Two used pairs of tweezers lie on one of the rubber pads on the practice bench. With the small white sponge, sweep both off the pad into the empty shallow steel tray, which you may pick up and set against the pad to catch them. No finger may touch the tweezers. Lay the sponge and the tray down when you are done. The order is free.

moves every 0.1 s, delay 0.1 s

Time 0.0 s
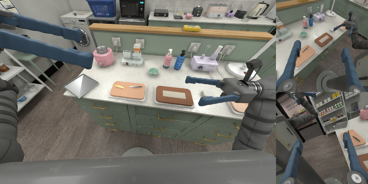C551 R552566306401507508510525596124e612626247 L470527306575550543549500413124e377562299

hold
R505503502500502499500 L494505505
R512508506501506497494 L485513512
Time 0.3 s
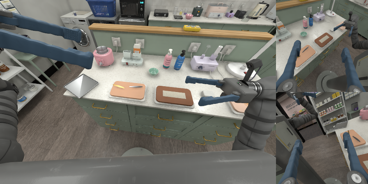C551 R552566306401507508510525596124e612626247 L470527306575550543549500413124e377562299

R522514511501511495500 L474523522
R530519516502516493493 L464532530499500501500
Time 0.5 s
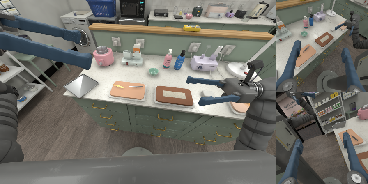C551 R555568307401509513515524596118e613626244 L466530309576549543549500413124e374568295

R536523519502519491500 L459538535499501502500e480549454
R539525520501521490497 L456542537e482546451
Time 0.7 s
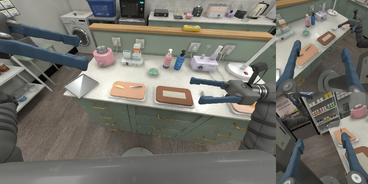C551 R560572310404513523526522594115e614625239 L460535314576550542549499413124e371576288

R540525520500522490500 L455544537e485542451
R541525520500522490496 L454546537499500502500e488535452
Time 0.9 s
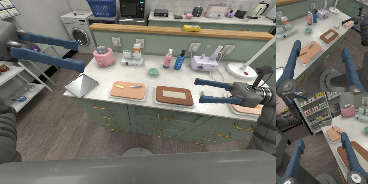C551 R565575313407517532535520592112e615625237 L454540319576550541548499412124e370580284

R541525520499521490500 L454546536e490529456
R541526520499521490497 L454547536499500503500e492522460
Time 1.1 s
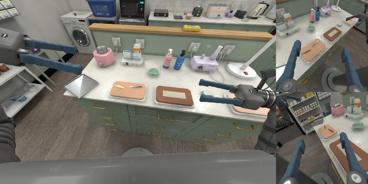C551 R572579316412522543547518587108e615625232 L447548325576551541548499412124e368587276

R541526520498522490500 L454547536e494517465
R541525519497522490497 L454547536e495513470
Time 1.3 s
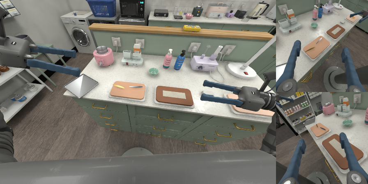C551 R580584320421527555560515579105e615624226 L438557332576552540547499412124e366593267

R541525519497522490500 L455548535500500503500e496510475
R541525519496522490496 L456548535
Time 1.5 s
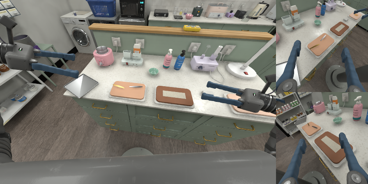C551 R586588323430532563569513571102e614624223 L431564338575552540547500412124e365595262

R541525519496522490500 L456549534499500503500
R541524518495522491497e496501490 L456549534
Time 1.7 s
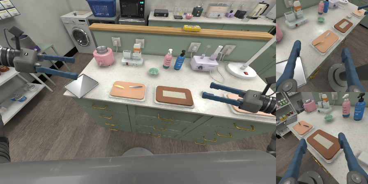C551 R591591325437536569576511564098e614624222 L426570342575553539546500411124e365596261

R541524518495522491500 L456550534
R541524517494522492497 L456550533499499502500
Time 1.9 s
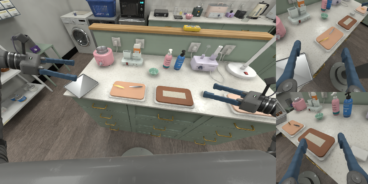C551 R598595328447541575583509554095e613624220 L419578348575554539546500411124e364596259

R541524517494522492500 L456551533e500499502
R541524517493522493497 L456551532499500502500e501498507
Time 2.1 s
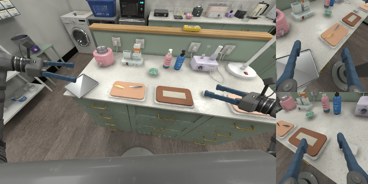C551 R606600332461546580591506541092e613624219 L410588354574555538546500411124e364596258

R540524517493522493500 L457551531499500502500e502497512
R539523517493522493500 L458551530499500503500e503496516
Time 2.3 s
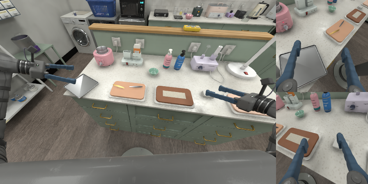C551 R612603335472550582595505530089e613624219 L403596359574555538546499411124e364595260

R535521514494519494500 L463547527
R528517511495516496500 L470540522
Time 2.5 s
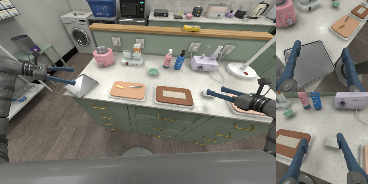C551 R618607337483554582598502519089e614623219 L397604364574556537545499411124e365595262

R520511507496511497500 L479528515
R511506504
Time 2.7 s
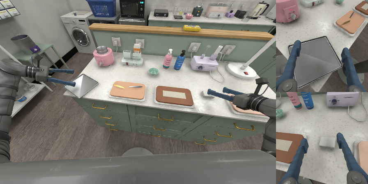C551 R622609338489556582599501513089e614623220 L393608366574557537545499411124e365594264

hold
hold
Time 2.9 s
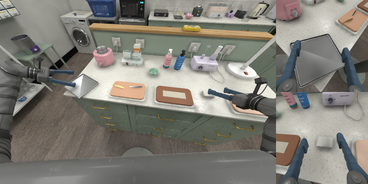C551 R623610339492557582600500509089e614623220 L392611368573557537546500411124e366594265

hold
R499501500500501500500 L500502501
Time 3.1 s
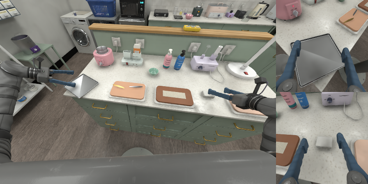C551 R624610339493557582600500509089e614623220 L391611368573557538546500411124e366594265

R499508503500503500500 L502509502
R500516505500506500500 L505519504
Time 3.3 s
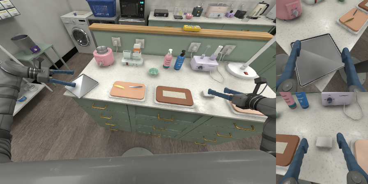C551 R623610339493557582600500508089e614623220 L391612368573557538546500411124e366594265

R500526509500510500500e476517502 L508531507
R501532510500513500500e469521503 L509538508
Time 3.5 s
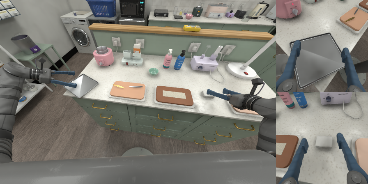C551 R623613340496557582600500505089e613624220 L392614368573557538546500411124e366595265

R500533510500512500500 L508538507
R500530508500509500500 L506533505
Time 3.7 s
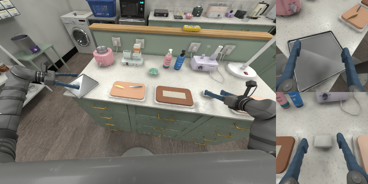C551 R624619342503557582600500496089e606629221 L394622370573557538546500411124e369598266

R500525506500506500500 L504526503
R500521504e488506497 L502520502
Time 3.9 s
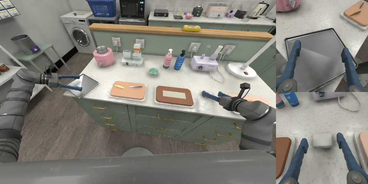C551 R624623343505557582600500493089e604630221 L395626371573557538546500411124e370599266

R500513503 L500512501
L500507500
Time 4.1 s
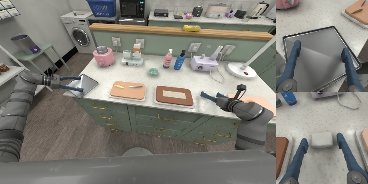C551 R624626344507557582600500491089e601631220 L395628371573557538546500411124e370601267

R500503501
hold
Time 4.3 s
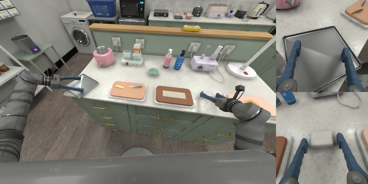C552 R624626342507557582600500491089e601631219 L395628369573557538546500411124e371600264

hold
hold
R500500500500500500464 L510506498499497501500
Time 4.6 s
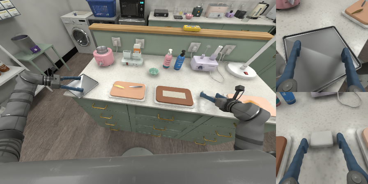C552 R624627342507557582600500491089e601631218 L395628369573557538546500411124e371600264

L520506497499493501500e508520483
L531506495500489501500
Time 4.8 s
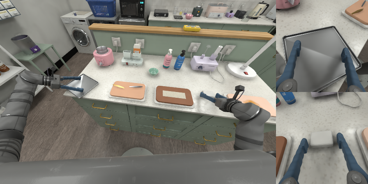C552 R624627342507557582600500491089e601631218 L395628369573557539547500412124e371600264

L536506494500487500500
L537506494500485500500
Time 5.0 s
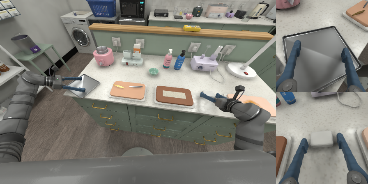C551 R624627344507557582600500491080e600631220 L400628370570558543552500415124e373607261

L537506494500485500500
L538506494500484500500
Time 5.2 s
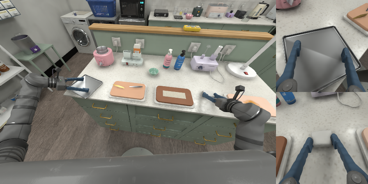C551 R624627344507557582600500491053e600631220 L404628370567558547557500418124e374609259

R500498501 L538506494500484500500e525531476
R499486501500495500500 L538505494500484500500
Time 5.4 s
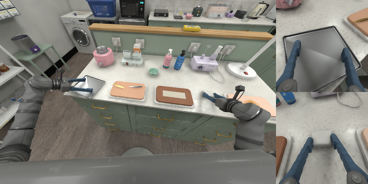C551 R624627344507557582600500491053e600631220 L410628369563558552564500423124e376613254

R498471501500490500500 L537505494500485499500
R493457502500483500500 L535505494500487499500
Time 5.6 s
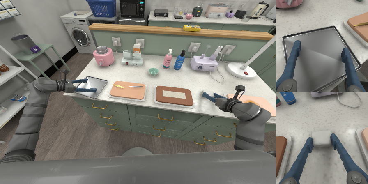C551 R624626344506557582600500492053e601631221 L415628368558558558571500429124e380618251

R486452504500479500500 L531505495500489499500
R473459508500476500500 L523505496500493500500
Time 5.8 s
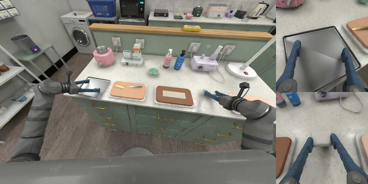C551 R623618344498557582600500503053e612625222 L422628367552557563577500436124e385622248

R460471511500474500500e531480521
R448485514500474500500e520487524
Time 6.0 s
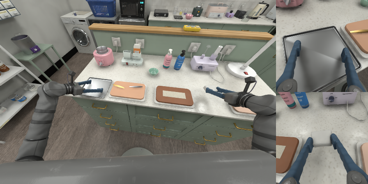C551 R620613345490557581599500512053e616623224 L425628366550557565579500439124e386623247

R441494516500474500500e514492527
R437499517500474500500e511494529
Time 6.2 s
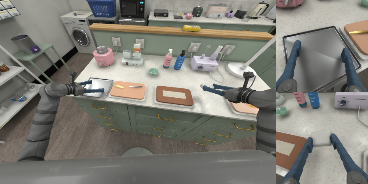C551 R610609348476558578595500530053e621620230 L426628366549557565580500440124e386624247

R435501517500474501500
R434501517501474501500
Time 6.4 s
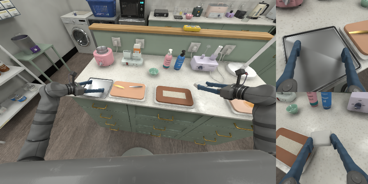C551 R600609351465558574590500543053e623618235 L426628366549557565580500440124e386624247

R435502517501474501500
R435502517501474501500e504493543
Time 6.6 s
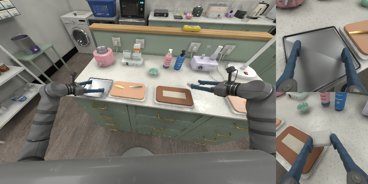C551 R589609353455558568583500555053e624617240 L426628366549557565580500440124e386624247

R435502517500474500500e501493548
R434502517500474500500e497493552
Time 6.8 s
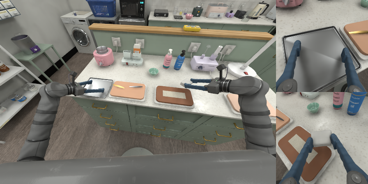C551 R582610355448557563577500564053e624617244 L426628366549557565580500440124e386624247

R434502517500474500500e493493554
R435502517500474501500e488493556
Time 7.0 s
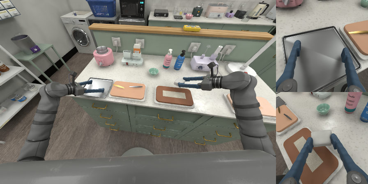C551 R569610359438558552564500577053e624615256 L426628366549557565580500440124e386624247

R435502517500474501500e484492558
R435501516500474501500e479492559
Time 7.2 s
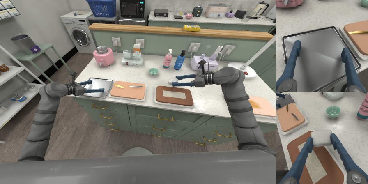C551 R559611361431558543553500585053e622614265 L426628366549557565580500440124e386624247

R435501516501474500500e474490560
R435501516501474500500e470489560
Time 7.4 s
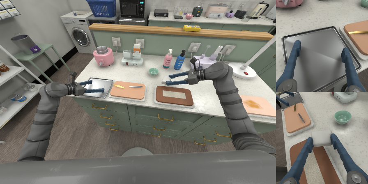C551 R548611364425558532540501592053e618612275 L426628366549557565580500440124e386624247

R437502516501475500500e467487558
R446501514500478500500e469486550
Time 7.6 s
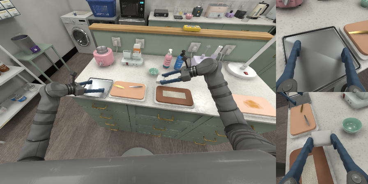C551 R541611366422558524530500596053e616611280 L426628366549557565580500440124e386624247

R457501511500483500500
R473500506500489500500
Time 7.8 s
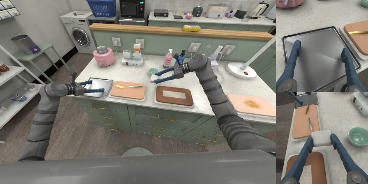C551 R531611369419558513517500599053e610609289 L426628366549557565580500440124e387624247

hold
hold
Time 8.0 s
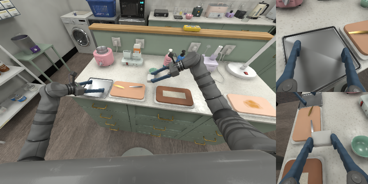C551 R526611370419558507509500600053e607607294 L426628366550557565580500440124e387624247

hold
hold
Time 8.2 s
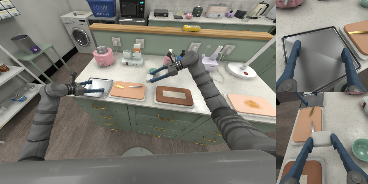C551 R524611370418558505507500600053e606607295 L426628366549557565580500440124e387624247

hold
R500500501e510492500
Re520482500
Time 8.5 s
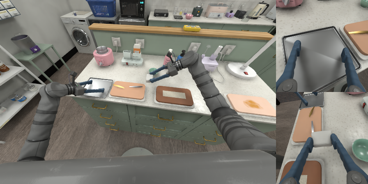C551 R524611370418558506507500600053e607606295 L426628366550557565580500440124e386624247

Re527473501
R500500500e529469501
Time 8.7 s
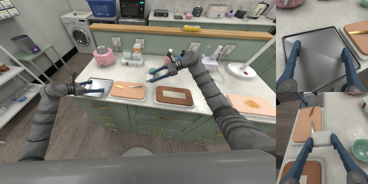C551 R524611370419558506507500600053e608604295 L426628366550557565580500440124e387624247

Re528466502
Re526465502
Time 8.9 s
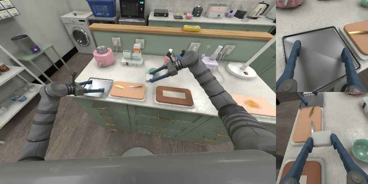C551 R524611370419558506507500600053e615597296 L426628366550557565580500440124e387624247

Re524464503
Re521464503
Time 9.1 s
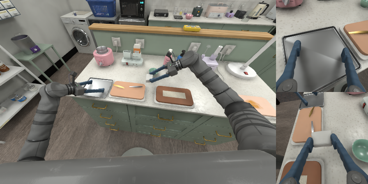C551 R524611370419558506507500600053e619591296 L426628366550557565580500440124e387624247

Re518465503
hold
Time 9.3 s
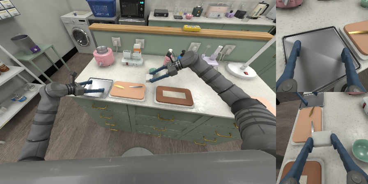C551 R524611370419558506507500600053e622585297 L426628366550557565580500440124e387624247

hold
hold
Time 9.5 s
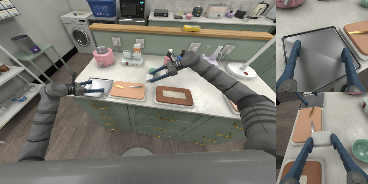C551 R524611370418558506507500600053e623583297 L426628366550557565580500440124e387624247

hold
hold
